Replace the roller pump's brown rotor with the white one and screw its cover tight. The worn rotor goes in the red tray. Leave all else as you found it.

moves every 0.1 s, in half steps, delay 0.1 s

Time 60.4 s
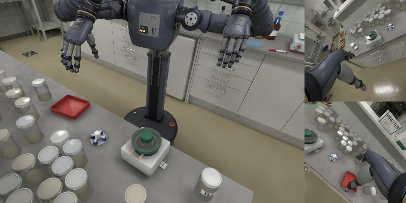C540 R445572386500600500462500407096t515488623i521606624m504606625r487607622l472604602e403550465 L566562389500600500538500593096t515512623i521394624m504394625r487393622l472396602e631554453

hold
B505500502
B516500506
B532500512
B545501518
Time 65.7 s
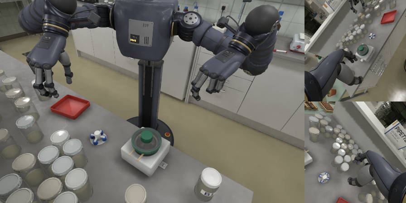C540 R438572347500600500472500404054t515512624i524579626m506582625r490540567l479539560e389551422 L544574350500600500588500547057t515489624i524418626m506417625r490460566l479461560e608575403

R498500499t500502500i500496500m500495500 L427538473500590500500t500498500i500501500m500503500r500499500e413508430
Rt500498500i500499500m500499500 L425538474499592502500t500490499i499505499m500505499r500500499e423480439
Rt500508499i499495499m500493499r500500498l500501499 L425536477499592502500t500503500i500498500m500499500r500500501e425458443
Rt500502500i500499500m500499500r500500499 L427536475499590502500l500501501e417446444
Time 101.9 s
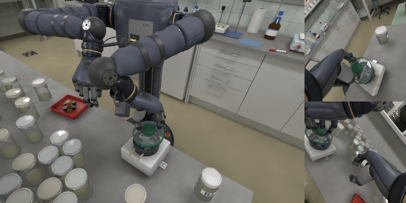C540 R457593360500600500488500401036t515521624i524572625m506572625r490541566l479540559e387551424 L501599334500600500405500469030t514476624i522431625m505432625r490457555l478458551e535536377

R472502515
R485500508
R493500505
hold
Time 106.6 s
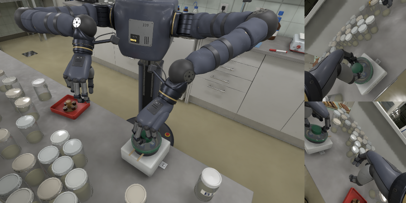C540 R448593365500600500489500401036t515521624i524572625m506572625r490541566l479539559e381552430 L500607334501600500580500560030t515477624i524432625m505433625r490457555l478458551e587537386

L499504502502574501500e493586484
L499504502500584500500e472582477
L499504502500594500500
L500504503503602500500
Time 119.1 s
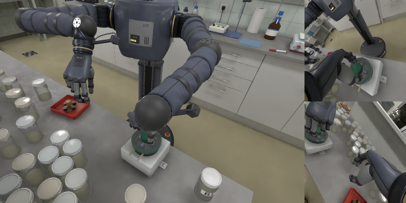C540 R448593365500600500489500401036t515521624i524572625m506572625r490541566l479539559e381552429 L500607335500600500522500403046t517485624i523422625m506425625r490459557l478459552e545555373

L507440511498458499500t499503501e566462505
L511432522499448502500r500500502l501501504
L516434534499446502500t500499500r500500502l500500502
L518442538502450501500r500500502l500500501
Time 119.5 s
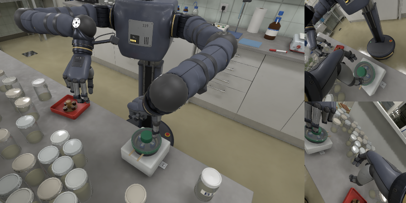C540 R448593365500600500489500401036t515521624i524572625m506572625r490541566l479539559e381552429 L501595337500600499550499413066t515494625i524413625m506413625r490460562l479461558e558548374

L513454537502458501500r500500502l500500501
L510466532502468501500r500500502
L508474522500478500500
L505484512500488500500
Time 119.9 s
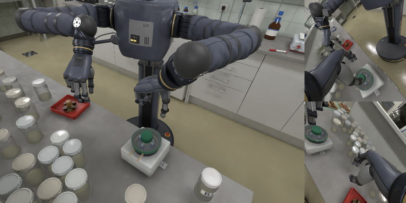C540 R448593365500600500489500401036t515521624i524572625m506572625r490541566l479539559e381552429 L504585345500600499574500433065t515493624i524413625m506413625r490460565l479461560e575544379

L503492505
hold
hold
hold
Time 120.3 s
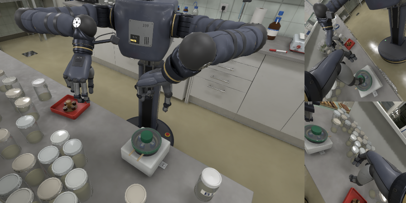C540 R448593365500600500489500401036t515521624i524572625m506572625r490541566l479539559e381552429 L505583346500600499578500437065t515493624i524413625m506413625r490460566l479461560e579543381

hold
hold
hold
hold
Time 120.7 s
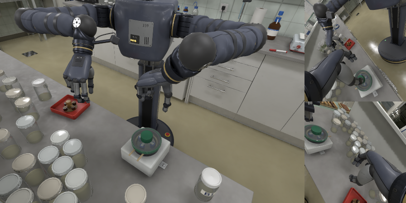C540 R448593365500600500489500401036t515521624i524572625m506572625r490541566l479539559e381552429 L505583346500600499578500437065t515493624i524413625m506413625r490460566l479461560e578543381

hold
hold
hold
hold
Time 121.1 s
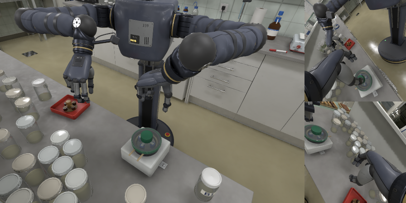C540 R448593365500600500489500401036t515521624i524572625m506572625r490541566l479539559e381552429 L505583346500600499578500437065t515493624i524413625m506413625r490460566l479461560e578543381

done
